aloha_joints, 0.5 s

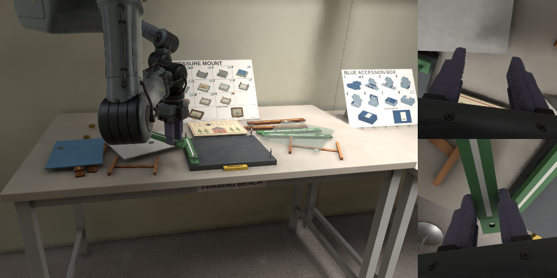R joints -19 25 -39 130 33 -101 91, 235 -154 97, 0 0 -100, 98 21 0, 27. L joints 69 24 -103 106 -74 -24 156, 345 80 97, 0 0 -100, 25 97 0, 50. Torso joints 558. Base. Camera -336 -943 485, 63 69 -37, 74 -67 3
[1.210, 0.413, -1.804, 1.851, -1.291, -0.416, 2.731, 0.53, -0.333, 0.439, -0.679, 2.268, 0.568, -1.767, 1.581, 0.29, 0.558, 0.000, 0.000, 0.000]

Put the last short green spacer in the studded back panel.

[1.211, 0.413, -1.804, 1.850, -1.292, -0.416, 2.731, 0.53, -0.243, 0.311, -0.471, 2.143, 0.633, -1.833, 1.457, 0.00, 0.558, 0.000, 0.000, 0.000]
